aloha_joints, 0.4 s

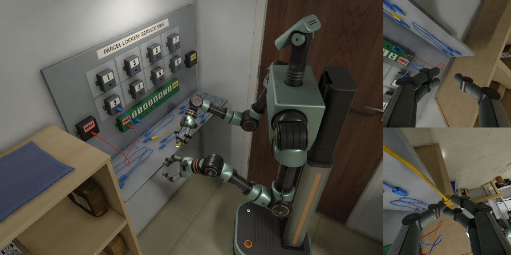R joints 17 -1 98 48 -90 -134, 559 -52 896, 27 75 -60, -86 47 20, 0, tips 0 -11 145, 12 14 147, -12 -1 142. L joints -6 7 132 13 -60 -68, 555 220 975, 90 -17 -40, -1 91 -41, 26, tips 0 22 145, 12 -22 147, -12 -21 146. Torso joints 681. Base. Camera 263 991 1849, 17 -76 -62, -98 -17 -5
[-0.102, 0.114, 2.308, 0.234, -1.041, -1.192, 0.21, 0.000, 0.022, 0.145, 0.012, -0.022, 0.147, -0.012, -0.021, 0.146, 0.292, -0.013, 1.716, 0.841, -1.573, -2.338, 0.00, 0.000, -0.011, 0.145, 0.012, 0.014, 0.147, -0.012, -0.001, 0.142, 0.681, 0.000, 0.000, 0.000]

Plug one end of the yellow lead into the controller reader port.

[-0.098, 0.147, 2.293, 0.249, -1.027, -1.164, 0.21, 0.000, 0.022, 0.145, 0.012, -0.022, 0.146, -0.012, -0.021, 0.146, 0.300, -0.029, 1.703, 0.820, -1.575, -2.342, 0.00, 0.000, 0.002, 0.139, 0.012, -0.006, 0.138, -0.012, -0.001, 0.142, 0.681, -0.017, -0.037, 0.002]
